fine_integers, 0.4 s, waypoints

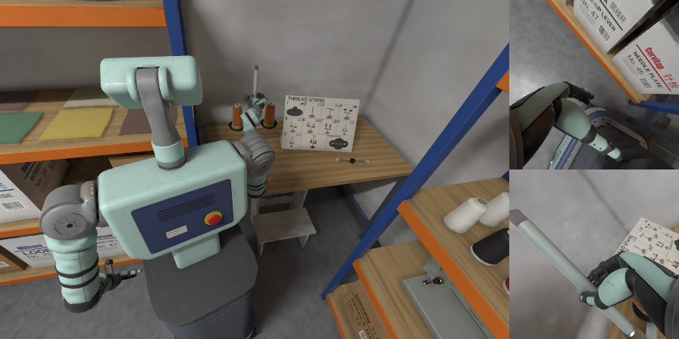R 495 -482 1107, 100 -8 -3, -8 -100 -1, 14, tips 13 24 105, 18 51 105, 4 51 106. L 195 262 505, 6 -90 -43, -42 -42 81, 81, tips 13 10 103, 18 -89 104, 3 -89 105. Base. Camera -426 37 1657, 61 -36 -70, -46 -89 6
49540,-48159,110673,22147,-1058,21528,1414,1256,2399,10473,1819,5063,10501,379,5083,10585,19515,26151,50498,19946,-3949,3384,8060,1280,1033,10332,1779,-8900,10427,345,-8948,10526,0,0,0

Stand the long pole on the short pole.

49522,-48153,109235,22154,-1056,21523,24,1556,4299,9773,1737,4037,10125,400,4234,10217,19466,26121,50518,19944,-3970,3431,8060,1279,1032,10332,1779,-8900,10427,345,-8948,10526,-6,-10,-8
